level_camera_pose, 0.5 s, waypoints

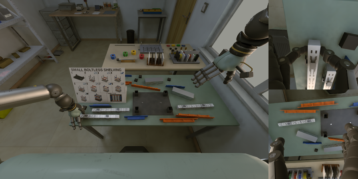R 372 321 303, 0 100 -1, -100 0 0, 126, tips 0 -75 145, 23 74 147, 0 74 147, -23 74 147. L -398 678 272, 0 100 0, 2 0 100, 20, tips 0 21 144, 23 -89 140, 0 -17 146, -23 -88 140. Base. Head 0 52. Camera 1442, 0 79 62, 100 0 0
R593580326500600499400500500126t500500500i500500500m500500500r500500500 L400670318500600500502500600020t500500500i500500500m500500500r500500500 B500500500 E500500

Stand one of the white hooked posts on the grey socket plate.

L406648318501600501502499600005t500490496i500508504m500515494r500509504
